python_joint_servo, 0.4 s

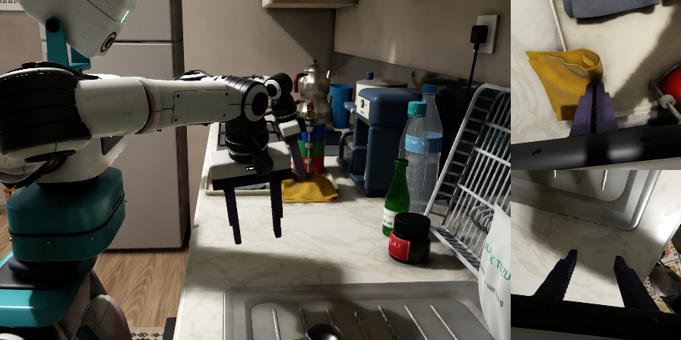R joints 129 58 -120 113 -64 70 133, 434 -208 98, 10 27 -96, -99 -7 -13, 60. L joints 94 46 -89 88 80 -84 41, 586 281 52, 28 4 -96, 0 100 5, 3. Torso joints 332. Base. Camera 389 -973 446, 5 96 -29, 100 -5 0
right.servo_j([2.246, 1.006, -2.101, 1.975, -1.126, 1.216, 2.326])
right.gripper.move(0.060)
left.servo_j([1.647, 0.809, -1.546, 1.529, 1.402, -1.473, 0.718])
left.gripper.move(0.003)
torso.move(0.332)
base.move(0.000, 0.000, 0.000)

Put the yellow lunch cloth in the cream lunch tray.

left.servo_j([1.640, 0.846, -1.549, 1.538, 1.379, -1.467, 0.690])
left.gripper.move(0.005)
